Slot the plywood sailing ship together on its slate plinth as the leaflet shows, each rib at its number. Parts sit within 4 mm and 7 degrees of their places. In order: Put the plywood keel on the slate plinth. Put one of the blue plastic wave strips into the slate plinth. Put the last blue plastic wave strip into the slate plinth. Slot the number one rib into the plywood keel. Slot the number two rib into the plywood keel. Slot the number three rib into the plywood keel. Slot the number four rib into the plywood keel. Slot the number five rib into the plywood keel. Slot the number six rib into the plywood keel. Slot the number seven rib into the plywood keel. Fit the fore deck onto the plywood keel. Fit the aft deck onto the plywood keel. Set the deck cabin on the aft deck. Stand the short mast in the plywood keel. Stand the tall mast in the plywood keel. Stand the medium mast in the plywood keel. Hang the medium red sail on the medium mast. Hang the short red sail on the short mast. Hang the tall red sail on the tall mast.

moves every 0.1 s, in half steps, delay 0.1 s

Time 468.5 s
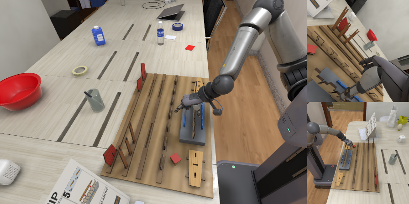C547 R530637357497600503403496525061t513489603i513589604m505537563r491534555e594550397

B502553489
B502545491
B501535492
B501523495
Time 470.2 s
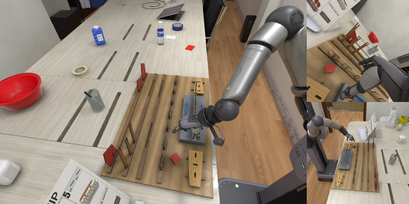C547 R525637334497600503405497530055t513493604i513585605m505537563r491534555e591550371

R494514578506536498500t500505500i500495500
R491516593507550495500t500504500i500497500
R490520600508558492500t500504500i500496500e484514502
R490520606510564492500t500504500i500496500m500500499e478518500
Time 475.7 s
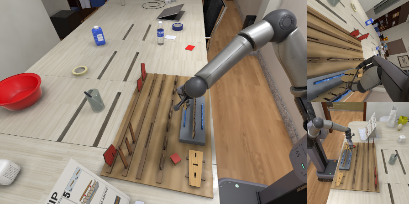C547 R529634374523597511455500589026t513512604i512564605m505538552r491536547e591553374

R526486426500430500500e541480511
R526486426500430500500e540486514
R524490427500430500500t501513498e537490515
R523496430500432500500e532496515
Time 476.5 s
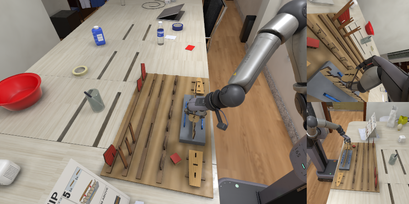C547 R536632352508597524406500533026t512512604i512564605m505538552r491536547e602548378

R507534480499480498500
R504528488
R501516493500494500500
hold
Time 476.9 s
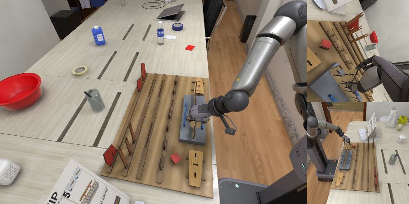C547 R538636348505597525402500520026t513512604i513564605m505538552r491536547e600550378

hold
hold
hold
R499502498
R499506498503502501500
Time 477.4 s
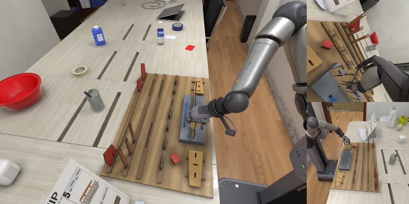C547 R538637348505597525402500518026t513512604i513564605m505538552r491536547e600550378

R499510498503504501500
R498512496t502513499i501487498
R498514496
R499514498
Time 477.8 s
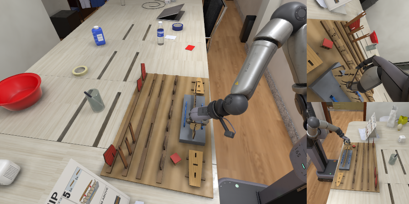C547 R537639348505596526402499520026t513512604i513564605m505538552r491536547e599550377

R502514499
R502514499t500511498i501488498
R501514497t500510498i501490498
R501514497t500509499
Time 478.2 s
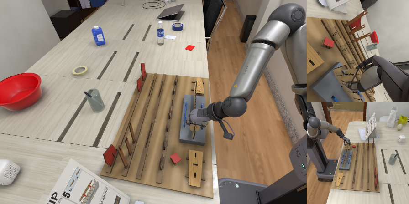C547 R538641348505596526402499520026t513512605i513564605m505538552r491536547e597551377

R499514498t500510499
R499514498t500513498i501488498
R499514498
R501514497t501514498
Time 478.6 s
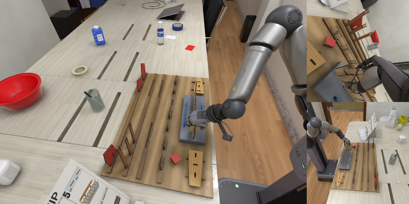C547 R537644348505596526402499520026t513512604i513563605m505538552r491536547e595552377

R501514497
R501514497
hold
hold
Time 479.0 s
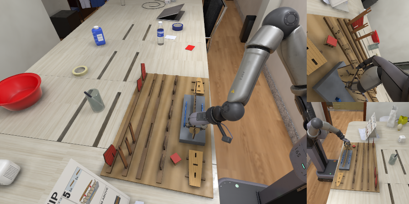C547 R538646348505596526402499520026t513512604i513564605m505538552r491536547e593553376

hold
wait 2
R500504500
R500510500501498497500
R500514500
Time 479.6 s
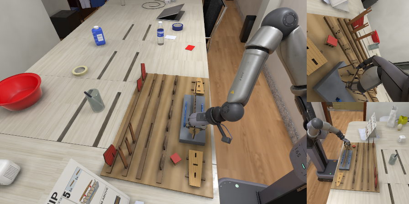C547 R537647348505596526402499520026t513512604i513564605m505538552r491536547e593553376

R500514500
R500514500500498500500
R501514502500498500500
R500512500499498498500
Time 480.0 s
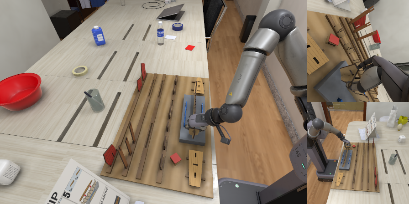C547 R537649348505596526402500519026t513512604i513564605m505538552r491536547e591554376

R500510500
R500508500
hold
Rt499513498i501487498
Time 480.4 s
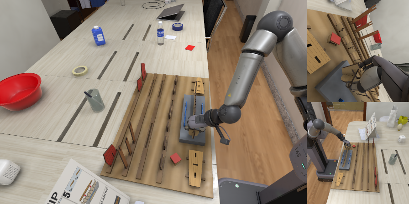C547 R537651348506596526402501518026t514512604i513564605m505538552r491536547e590555376

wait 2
R502498499t500508499i501492499
Rt500502500i500498500
Rt500499500i500501500
R500498500t500498500i500502500
Rt500496500i500503500
Rt500495500i500506500m500500501r500500501
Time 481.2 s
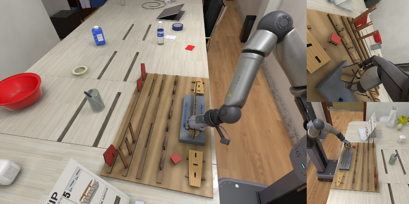C547 R538651348506596526402501518029t513510604i512566605m505538552r491536547e590555376

Rt499492500i500510500m500499505r500499504
Rt499495500i500508500r500498505
Rm500500505r500498506
R500498494500504500500t500496500i500505500m500500505r500499505
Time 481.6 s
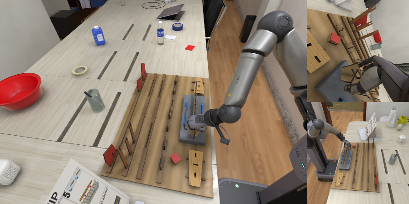C547 R537651348506596526402501518039t513504604i512574606m505537556r491535550e590555376

R496498486498510501500m500500505
R492500482496522502500
R489500479496532502500r500500501
R485502480494544502500e464510472
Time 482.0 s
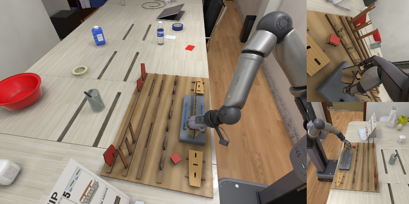C547 R537651347507597525403501523046t513500604i512579606m505537562r491534555e589555375

R481502480493554505500e462514470
R477502481492562506500
R474502485490564508500
R473502487490566508500
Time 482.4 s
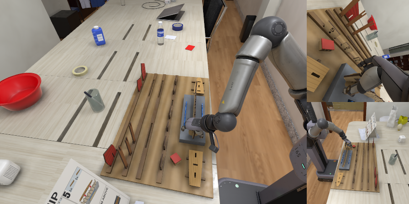C547 R534651344511598519413500549046t513499604i512579606m505537562r491534555e583557370

R472502490492566508500
R471502493493568509500
R472502494493568509500e467524473
R472502494496568510500e468528476
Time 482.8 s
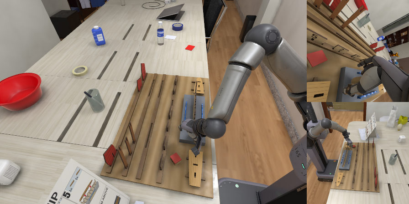C547 R529652342512599509437500578046t513499604i512579606m505537562r491534555e577560364

R471502497496566510500
R471504497498566512500
R471504499498566512500
R473502498498564512500
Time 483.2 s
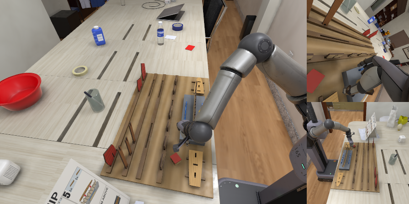C547 R524653341508600503471500596046t513499604i512579606m505537562r491534555e572564360

R474502500500560511500e476528478
R472502501500552511500e477530481
R470504500501542508500
R457510501500528506500
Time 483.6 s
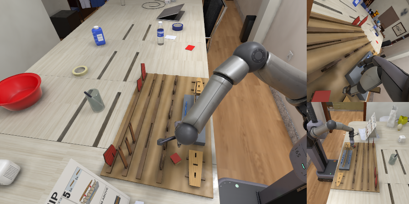C547 R520653341503600500506500600046t513499604i512579606m505537562r491534555e568569356

R440516501502516504500
R435524501
R444530502
R465528499500500500500
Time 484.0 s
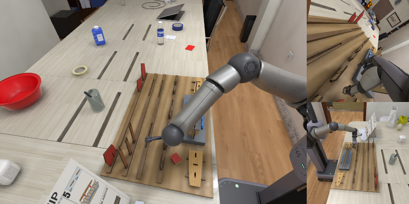C547 R511656342500600500518500598046t513499604i512579606m505537562r491534555e564576351

R482518499
hold
hold
hold
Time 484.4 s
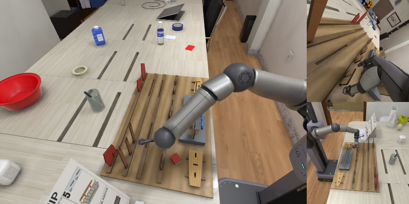C547 R506659342501600500519500598046t513499604i512579606m505537562r491534555e561581348

hold
R502512499t500508500i501493500
R502522499499500503500t500512500i501490500
R502522499i500490500e496516506
Rt500502500i500499500
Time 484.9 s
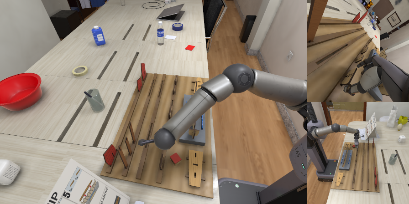C547 R506661342500600500519500598037t513505605i513573606m505537562r491534555e561581348

Rt500506500i500495500m500500498r500500498
Rt501510499i501490499m500500497
Rr500500497
Rt501512499i501488499m500500497
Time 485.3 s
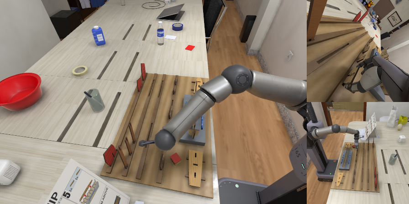C547 R506663342499600500519500598031t513510605i513570605m505537560r491534554e561583349

Rr500500498
Rm500500497r500500498
Rt500512499r500500498
hold
R502488499i501488499m500500498r500501498
R502468499
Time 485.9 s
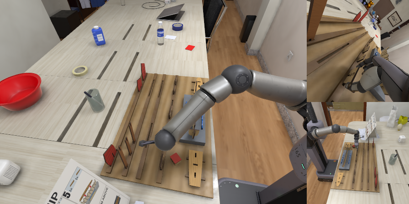C547 R506663342499600500519500598031t513510605i513570605m505537556r491534550e561583349

R506444504
R513422510m500500498r500501498
R520418518500498500500
R523428523500494500500e529448533
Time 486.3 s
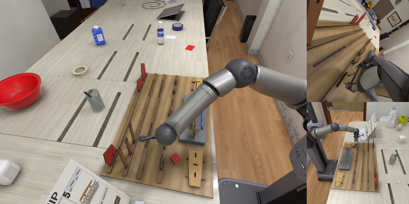C547 R507654343499600500518500598031t513510605i513570605m505537554r491535548e563578350

R523448523500484500500
R521466519502472499500
R518476518502458499500
R520480518502446499500
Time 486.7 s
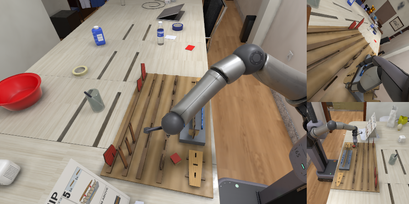C547 R510646347499600500508500600031t513510605i513570605m505537553r491535547e568569355

R521480519499436498500e544460553
R524482520499432498500e549464560
R524484522500430500500e553470565
R524486522500430500500e557474565
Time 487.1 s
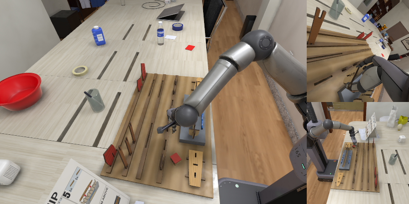C547 R514643350500600500473500596031t513510605i513570605m505537553r491535547e574563363

R524486522500428500500e562480565
R526486522500428500500e565486568
R527486519501428502500e568492569
R528488516501430502500e570498570
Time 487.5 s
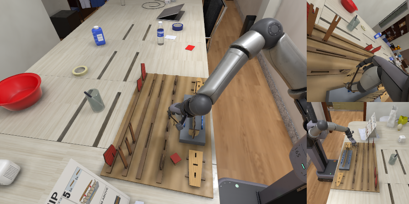C547 R517641354500600500437500578031t513510605i513570605m505537553r491535547e584559374

R530488516500430500500e572506570
R531490513500430500500e575512566
R531490513500432500500e574518562
R530492509501440502500e568520554
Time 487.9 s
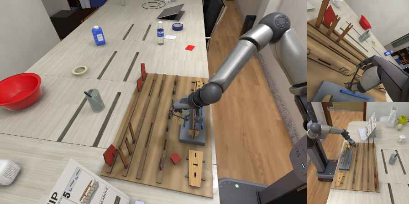C547 R522639357500600500412500547031t513510605i513570605m505537553r491535547e595559385

R534492508503450501500e562520546
R540492507502464499500
R554492506500478500500
R570492501
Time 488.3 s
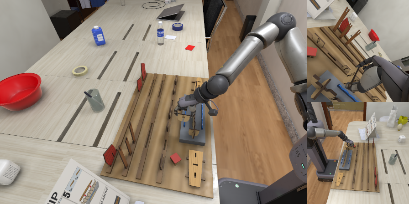C547 R528638359499600500402499522031t513510605i513570605m505537553r491535547e606562393

R573494498500496500500
R560500494
R540502492
hold
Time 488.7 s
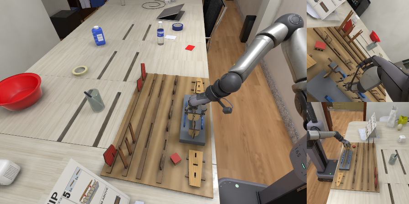C547 R539638359499600500402499519031t513510605i513570605m505537553r491535547e617565398

hold
hold
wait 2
R499502498499500498500
R497506499498500496500
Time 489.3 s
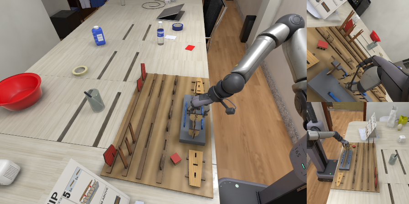C547 R540638359499600500402499519031t513510605i513570605m505537553r491535547e618566399

R497510499
R499512498
R499512498t502512499i500488499m500501499r500501499
R501514497
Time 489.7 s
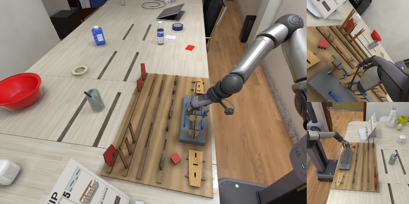C547 R540639359501600499402501519031t513510605i513570605m505537553r491535547e617566399

R501514497
R501514497
R499514498
R499514498
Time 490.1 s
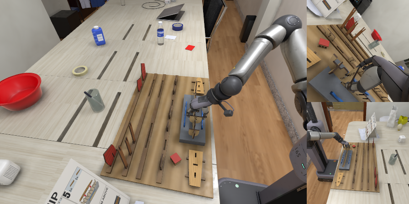C547 R540642359501600499402501519031t514510605i512570605m505538552r491536546e616567399

R499514498t499512498
R499514498
R499514498
R501514497
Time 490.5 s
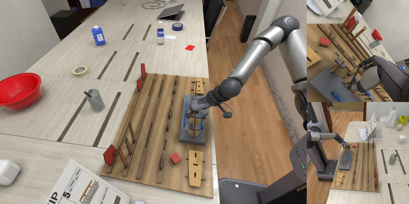C547 R540644359501600499402501519031t513510604i512570605m505538552r491536546e615568399

R502514499
R502510499
hold
R499502498
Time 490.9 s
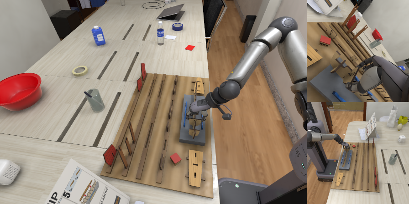C547 R540647359501600499402501519031t513510604i512570605m505538552r491536546e614568400

hold
hold
hold
R501500497
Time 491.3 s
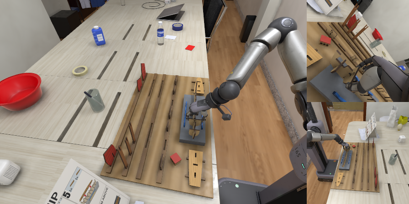C547 R540647359501600499402501519031t513510604i512570605m505538552r491536546e614569400

R501504497502500499500
R501510497
R499512498504500500500
R499514498
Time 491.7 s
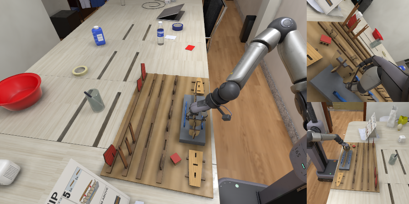C547 R540648359501600500402501519031t513510604i512570605m505538552r491536546e613569399

R499514498504500500500
R498514496
R499512498
R499510498
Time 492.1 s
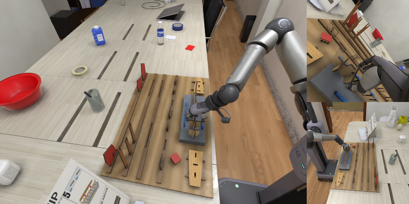C547 R540650359501600502402500519031t513510604i512570605m505538552r491536546e611569399

hold
hold
R501500497
hold
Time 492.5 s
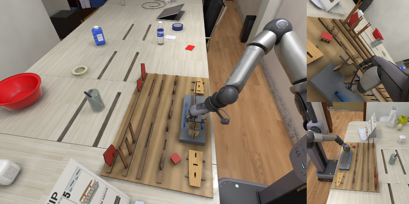C547 R540651359501600502402500519031t513510604i512570605m505538552r491536546e610569399

hold
hold
R499498498t499506500i501494500
R499496498t500499500i500499500
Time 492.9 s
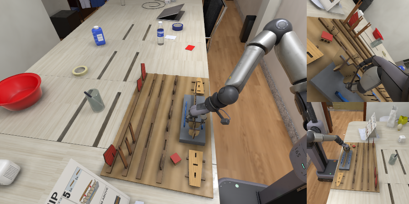C547 R540652359501600502402500519031t513510604i512570605m505538552r491536546e610569399

Rt500498500i500501500
Rt501498500i500503500
Rt501497500i500504500
Rt500492500i500508500m500499502r500499502
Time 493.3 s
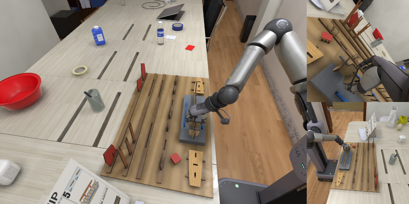C547 R540651359501600502402500519034t512508604i512571605m505538552r491536546e610569399

Ri500506500m500499505r500499504
Rr500499505
Rm500500505r500499505
Rm500500505r500499504
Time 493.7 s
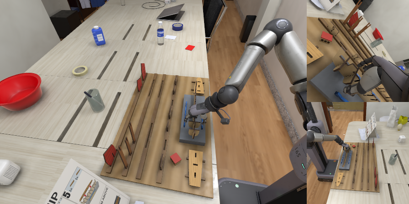C547 R540651359501600502402500519044t512501604i512578605m505537556r491535550e610569399

Rm500500505r500499504
hold
hold
R504488514500502500500t500497500i500503500
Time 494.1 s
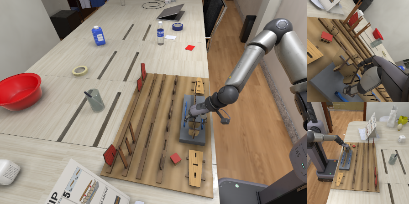C547 R540651359501600502402500519045t512500604i512578605m505537562r491534555e610569399

R505478533500508500500
R506468556500518500500
R505466574500528500500e555514518
R502468588500540500500e550516516
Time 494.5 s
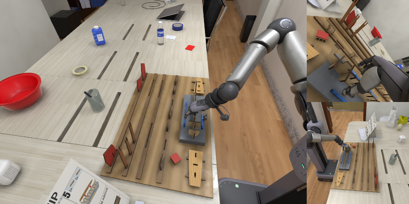C547 R540649363501600502403500523050t512497604i512581605m505537562r491534555e615570400

R500474598500548500500e540516512
R494482611500558500500e525512507
R490490621500564500500e510510504
R486498627500568500500e496504502
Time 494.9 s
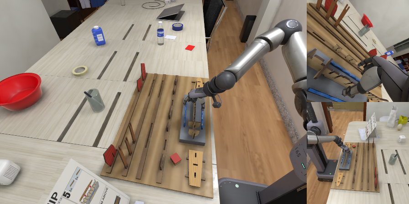C547 R540644379501600501411500546050t512497604i512582605m505537562r491534555e622572403

R483504631502568499500e482500499
R481512631502568499500e466500497
R478516630503568501500e456500494
R476520629503570501500e444502491
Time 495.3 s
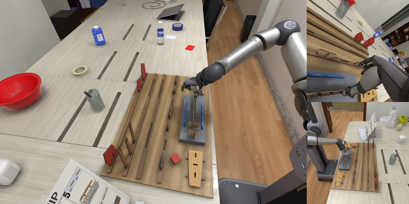C547 R537645400502600500435501576050t512497604i512581605m505537562r491534555e620573403

R476522629503570501500
R475524627501570502500
R475526627501568502500
R475528623502566504500
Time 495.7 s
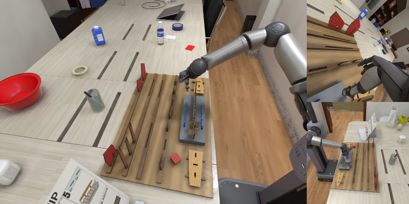C547 R533649422502600500470501595050t512497604i512581605m505537562r491534555e610573401

R476528618503562503500
R478528609503554503500
R480530597503542501500
R485530573503528501500
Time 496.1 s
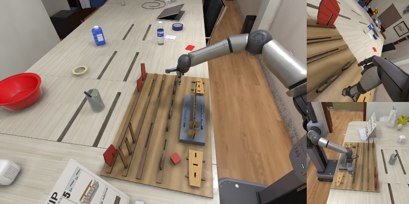C547 R529654442501600500505500600050t512497604i512581605m505537562r491534555e595580397

R490530550501516502500
R496520526501508502500
hold
R502500504
